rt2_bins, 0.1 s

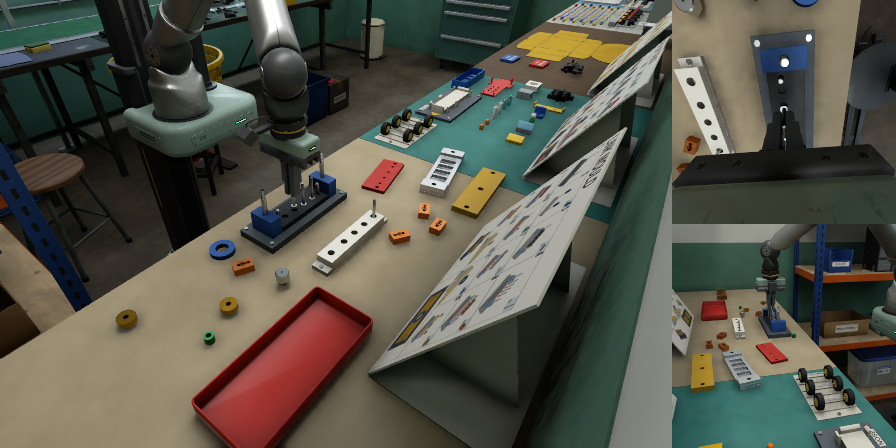R 573 -122 80, 0 0 -100, -100 1 0, 4. Camera 1042 -588 516, -48 62 -63, 79 61 0

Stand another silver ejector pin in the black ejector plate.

0 128 128 126 128 128 128 255
